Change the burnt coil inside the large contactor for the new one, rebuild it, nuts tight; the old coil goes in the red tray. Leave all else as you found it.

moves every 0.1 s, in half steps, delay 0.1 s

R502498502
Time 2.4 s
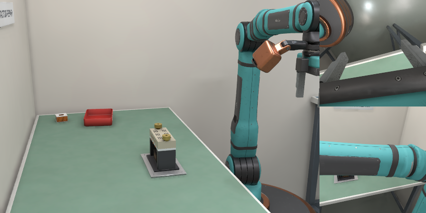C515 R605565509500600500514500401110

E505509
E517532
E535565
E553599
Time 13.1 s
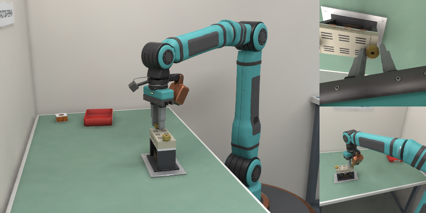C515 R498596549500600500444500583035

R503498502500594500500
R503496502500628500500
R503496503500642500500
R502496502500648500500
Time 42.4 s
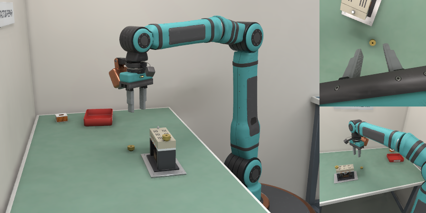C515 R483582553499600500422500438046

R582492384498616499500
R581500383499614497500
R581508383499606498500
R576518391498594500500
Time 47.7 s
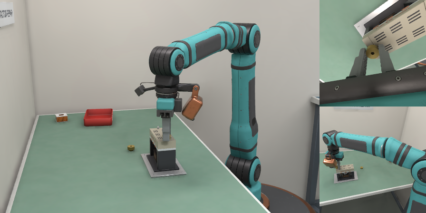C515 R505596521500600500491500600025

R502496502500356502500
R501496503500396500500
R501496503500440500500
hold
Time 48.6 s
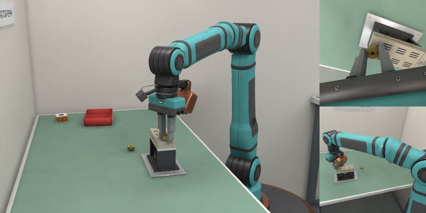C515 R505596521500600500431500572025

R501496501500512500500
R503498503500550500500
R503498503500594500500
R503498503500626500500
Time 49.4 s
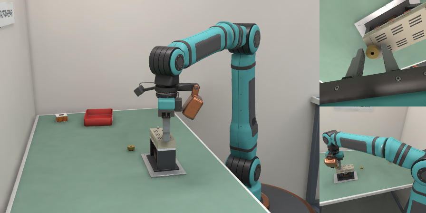C515 R505596521500600500524500597035

R502498501498650500500
R501498502498652501500
R502496503498652501500
R502496501500652500500
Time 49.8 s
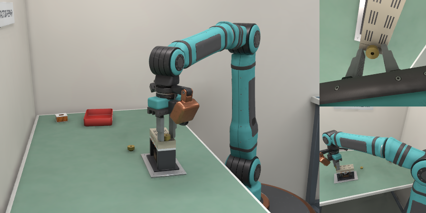C515 R505596521500600500593500538035

R501498503498650499500
R501498502498650499500
R502498502498650500500
R502496502500650500500
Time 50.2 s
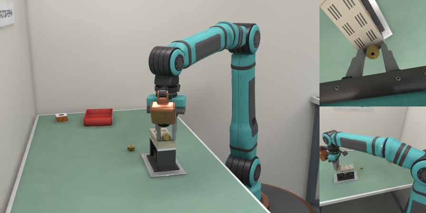C515 R505596521500600500594500467035

R503496501500650500500
R501496502500650500500
R503498503500650500500
R502498504500650500500
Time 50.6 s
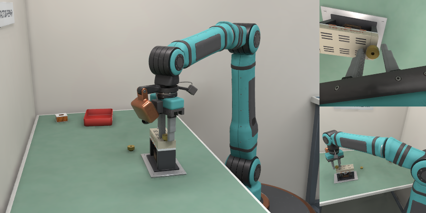C515 R505596521500600500540500408035

R501498503500650500500
R502496502500652500500
R502496502500652500500
R502496502500652500500
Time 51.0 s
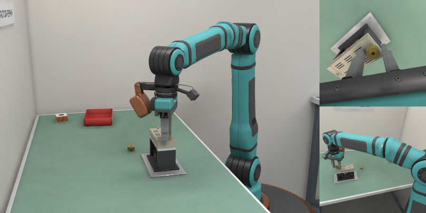C515 R505596521500600500458500409035

R503498501500650500500
R501498502500650500500
R501498501500650500500
R501498503500650500500
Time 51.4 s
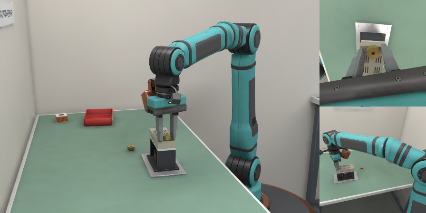C515 R505596521500600500405500469035

R501496503500644500465
R502496502500606500500
R502496502500556500500
R502496501500482500500
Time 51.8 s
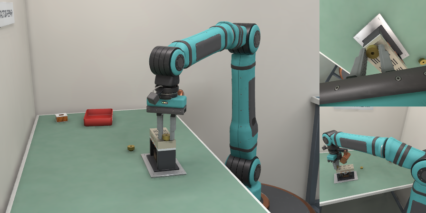C515 R505596521500600500405499532025

R503496501500418500500
R503496501500376500500
R502496502500356500500
R502496502500350500500
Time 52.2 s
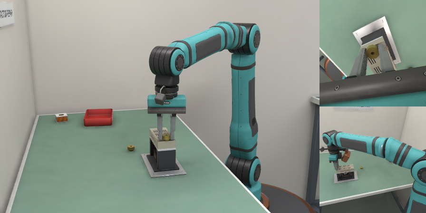C515 R505596521500600500402500480025

R504496503500348500500
R504496502500348500500
R503496502500348500500
R503496503500348500500
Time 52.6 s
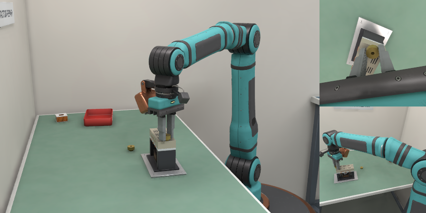C515 R505596521500600500449500414025

R504496502500346500500
R503496503500346500500
R504496503500346500500
R504496502500348500500
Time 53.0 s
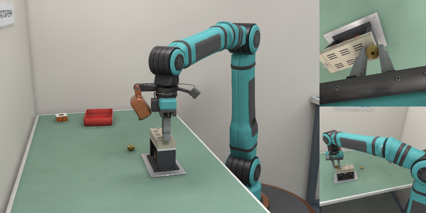C515 R505596521500600500529500404025

R503496503500348500500
R503496504500348500500
R505496504502346501500
R504496505501346502500
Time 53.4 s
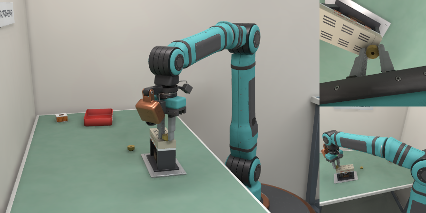C515 R505596521500600500590500457025

R504496503501346502500
R503496503500348500500
R502496504500348500500
R503496505502348500500
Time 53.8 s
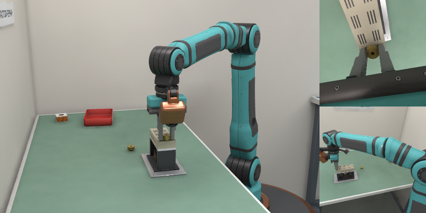C515 R505596521500600500592500539025

R503496503502346501500
R502496504502346501500
R503494503501346501500
R502494503500348500500
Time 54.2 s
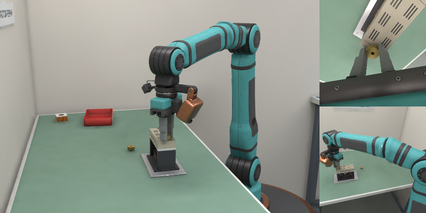C515 R505596521500600500533500594024

R501492504500348500500
R502492504500348500500
R502490502500356500500
R501490502500396500500
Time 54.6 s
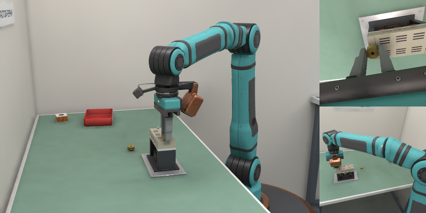C515 R505596521500600500452500588024

R503490504500440500500
hold
hold
hold
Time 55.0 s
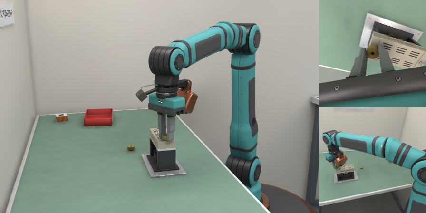C515 R505596521500600500431500573024

hold
hold
R503492503500502500511
R503494503500512500500
R501496501500550500500
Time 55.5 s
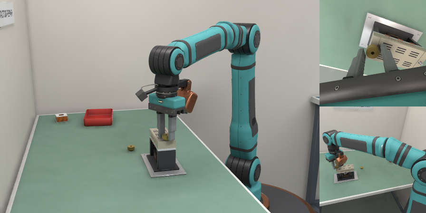C515 R505595521500600500432500573035

R500504500500594500500
R500502500500626500500
R501500503500642500500
R501498503500648500500
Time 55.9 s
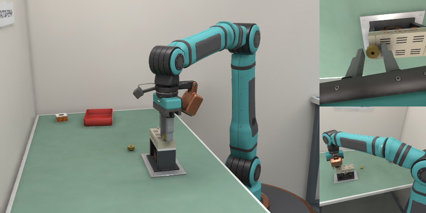C515 R505596521500600500483500599035

R502498502500650500500
R502498502500650500500
R503498503498650500500
R502498504498650501500
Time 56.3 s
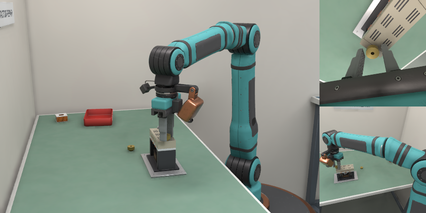C515 R505596521500600500561500579035

R502496503498650501500
R502496501500650500500
R502496501498652499500
R501498502498652499500
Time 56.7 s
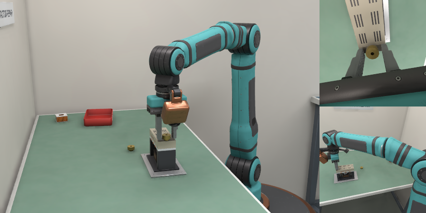C515 R505596521500600500600500508035

R502498502498650500500
R503498504500650500500
R503496501500650500500
R501496502500650500500
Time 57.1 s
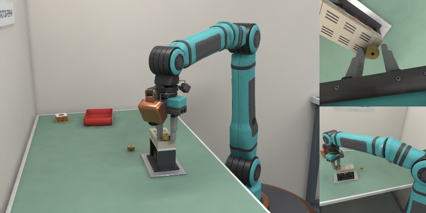C515 R505596521500600500573500432035

R501496501500650500500
R500498503500650500500
R501498503500650500500
R502498502500650500500
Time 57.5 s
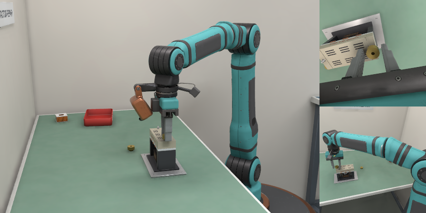C515 R505596521500600500499500400035

R502496502500650500500
R502496502500650500500
R503496501500652500500
R501498502500652500500
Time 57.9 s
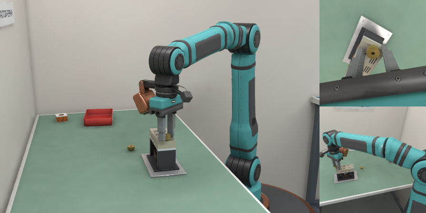C515 R505596521500600500426500433035

R501498501500650500500
R501498503500650500500
R501498503500642500465
R502496502500606500500
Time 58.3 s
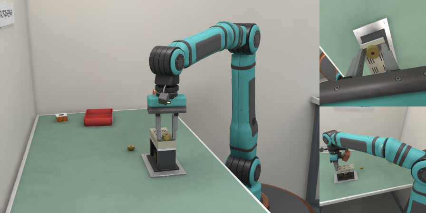C515 R505596521500600500400500509029

R502496502500556500500
R503496503500482500500
R503496503500418500500
R503496503500376500500
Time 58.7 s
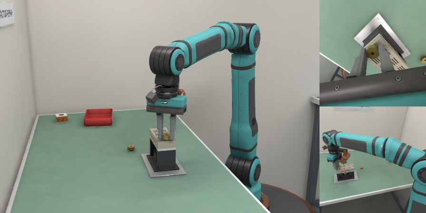C515 R505596521500600500402500518025

R503496504500356500500
R502496502500350500500
R504496503500348500500
R503496503500348500500
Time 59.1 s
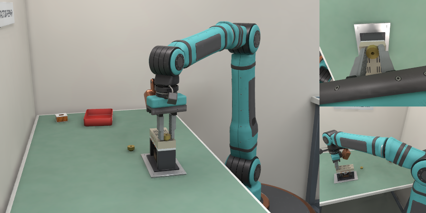C515 R505596521500600500418500442025

R503496502500348500500
R503496503501348501500
R504496502501346502500
R503496503501346502500
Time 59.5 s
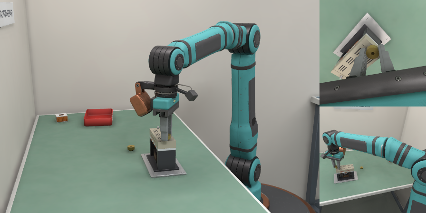C515 R505596521500600500488500401025

R502496504500346500500
R504496502502348500500
R503496503502348501500
R503496504502348501500
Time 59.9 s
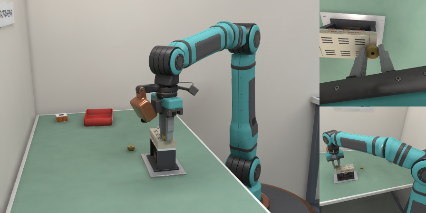C515 R505596521500600500566500424025

R503496503500346500500
R502496503500346500500
R504496503500346500500
R503496503500348500500
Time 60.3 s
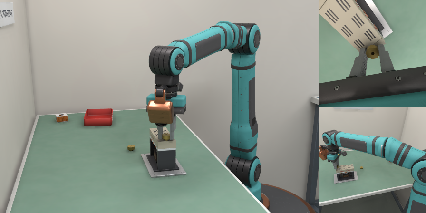C515 R505596521500600500600500499025

R502496504500348500500
R504496503502348500500
R503496503502348501500
R502496504502348501500
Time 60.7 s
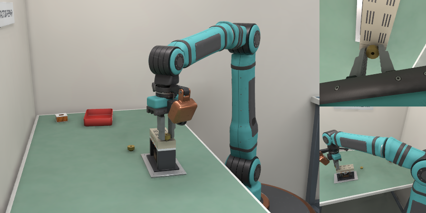C515 R505596521500600500568500573025

R503496503500348500500
R502494503500348500500
R503494503500348500500
R502492504500348500500
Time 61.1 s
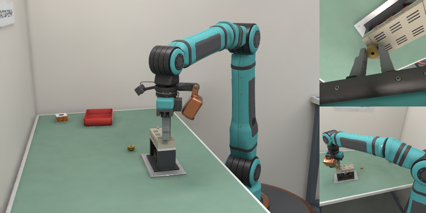C515 R505596521500600500491500600025

R502490502500356502500
R503490503500394500500
hold
hold
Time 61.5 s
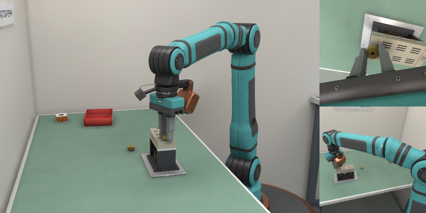C515 R505595521500600500433500575025

hold
R503490503500498500500
hold
hold
R503492503500502500511
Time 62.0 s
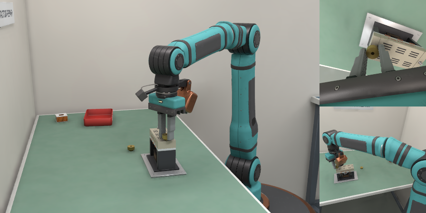C515 R505595521500600500431500572025

R503494503500512500500
R503496503500550500500
R501502501500594500500
R499502502500628500500
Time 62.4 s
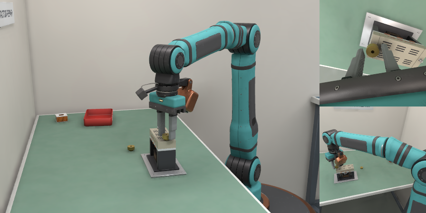C515 R505595521500600500441500581036

R501500503500644500500
R501498503500648500500
R502498502498650500500
R502498502498650500500
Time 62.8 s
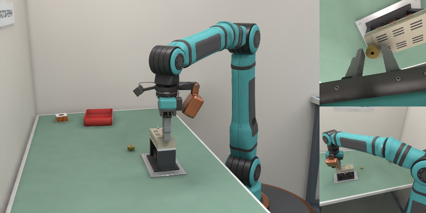C515 R505595521500600500514500599036

R502498501498650500500
R501498502500650500500
R501496502500650500500
R500496503500650500500
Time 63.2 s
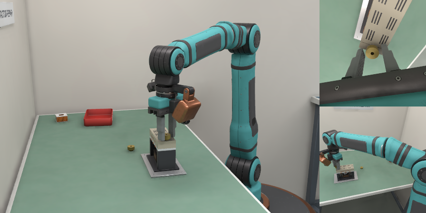C515 R505596521500600500583500556036

R503496504500650500500
R503498503498650499500
R502498502498650500500
R502498502498650500500
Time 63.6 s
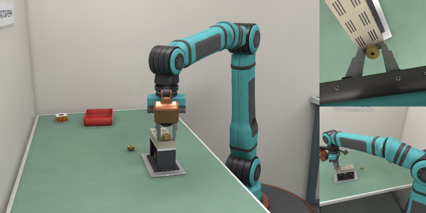C515 R505595521500600500597500477036

R501496502500650500500
R501496502500650500500
R501496501500652500500
R503498502500652500500
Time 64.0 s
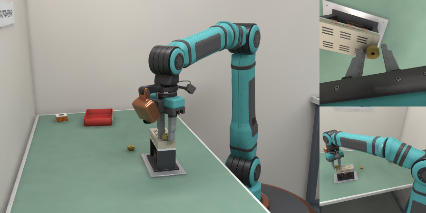C515 R505595521500600500549500413036

R503498503500650500500
R502498502500650500500
R502496502500650500500
R502496502500650500500
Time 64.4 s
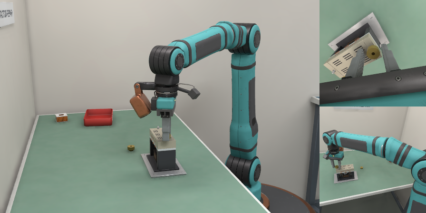C515 R505596521500600500468500405036

R501496502500650500500
R501498502500650500500
R501498501500650500500
R502498501500650500500
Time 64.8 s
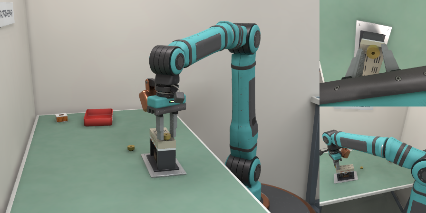C515 R505595521500600500409500459036

R501496503500644500465
R502496502500606498500
R502496504500556498500
R503496503500482500500
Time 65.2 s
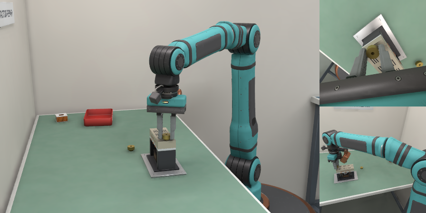C515 R505595521500600500404500529025

R503496503500418500500
R503496503500376500500
R503496504500356500500
R502496502500350500500
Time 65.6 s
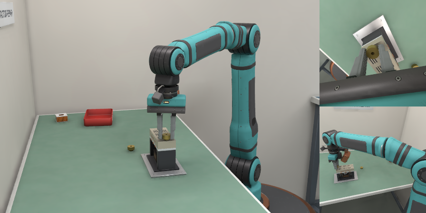C515 R505595521500600500401500490025

R504496503500348500500
R503496503500346500500
R503496502500346500500
R503496503500346500500
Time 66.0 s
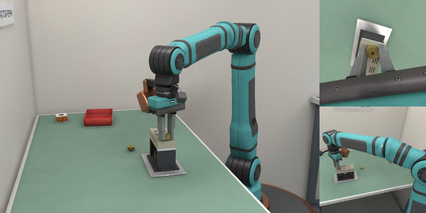C515 R505595521500600500440500420025

R502496503500348500500
R503496503501348502500
R502496504500348502500
R504496502500346500500
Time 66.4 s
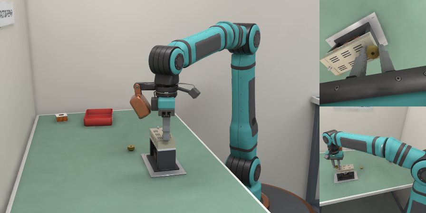C515 R505595521500600500519500402025

R503496503502346501500
R503496504502346501500
R503496503502348501500
R502496503500348500500
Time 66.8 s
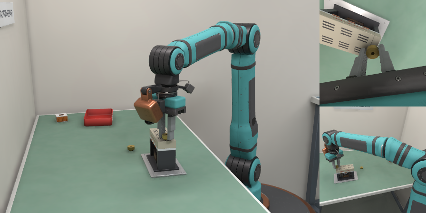C515 R505595521500600500586500449025

R504496503500348500500
R503496503500346500500
R502496504500346500500
R504496503502348502500
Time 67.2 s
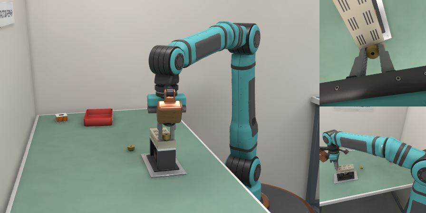C515 R505595521500600500596500529025

R503496503501348503500
R502496504502348501500
R503496503500346500500
R502494503500348500500
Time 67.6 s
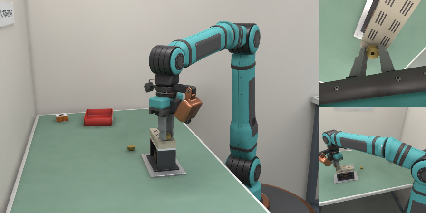C515 R505595521500600500543500590025

R503492503500348500500
R502492504500348500500
R502490502500356500500
R503490503500394500500
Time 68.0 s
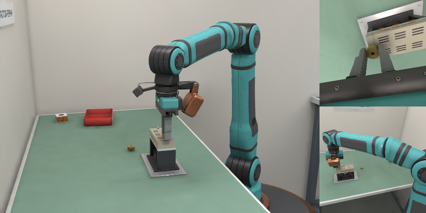C515 R505595521500600500461500592025

hold
R503490502500474500500
hold
hold
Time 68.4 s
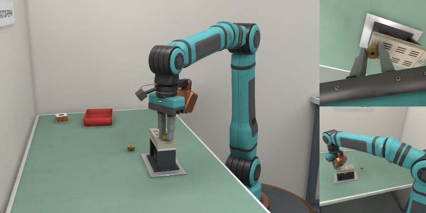C515 R505595521500600500431500572025

hold
hold
R503492503500504500510
R503494503500512500500
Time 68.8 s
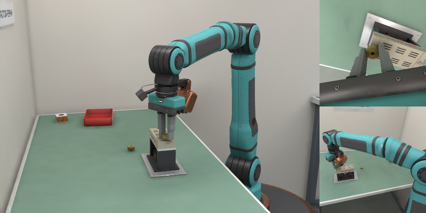C515 R505595521500600500431500572031

R503496503500548500500
R501502501500588500500
R500502503500618500500
R501500503500632500500
